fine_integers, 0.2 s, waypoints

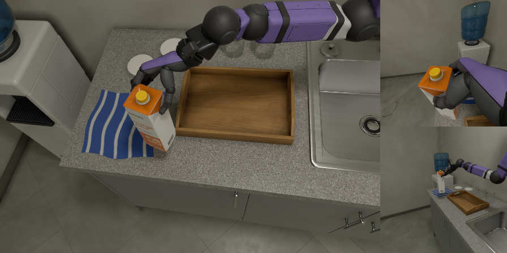R 597 258 1189, 24 70 -67, 95 -32 0, 62, tips 14 13 123, 21 91 122, 4 89 123, -13 88 119, -29 100 99. Base. Camera 396 590 1727, 16 -45 -88, -99 -13 -11
59724,25836,118872,-20348,-14571,-9060,6182,1408,1307,12258,2097,9069,12204,351,8907,12284,-1294,8751,11938,-2863,9957,9939,0,0,0

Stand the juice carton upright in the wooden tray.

59765,25812,120091,-20331,-14579,-9113,4704,1956,5308,10852,2071,7558,12303,411,7339,12105,-1259,8472,11943,-2864,9962,9937,-13,1,0
